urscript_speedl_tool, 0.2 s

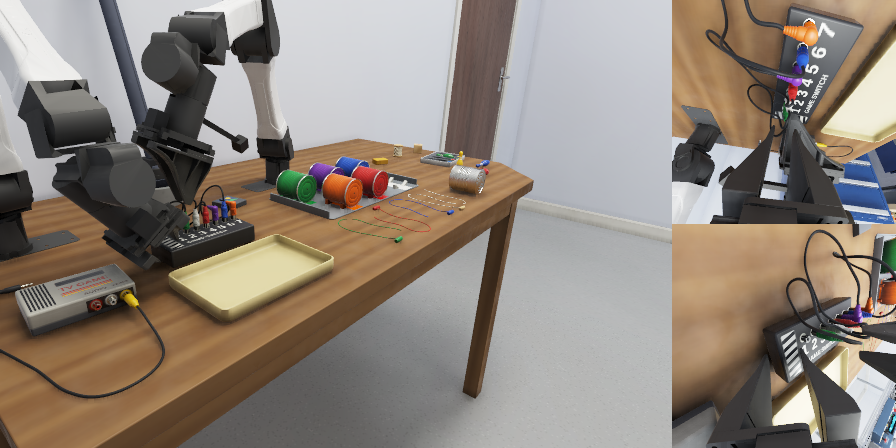R -264 286 614, 41 79 46, 52 -62 59, 40. L -240 218 665, -29 90 -31, 74 1 -67, 24. Camera 314, 1 36 93, 100 -3 0

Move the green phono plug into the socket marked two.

speedl(in_tool([0.024, -0.010, -0.053, 0.10, 0.07, -0.02]), a=5) # right
rq_move(117) # right
speedl(in_tool([-0.012, -0.007, -0.162, -0.02, 0.00, 0.01]), a=5) # left
rq_move(174) # left
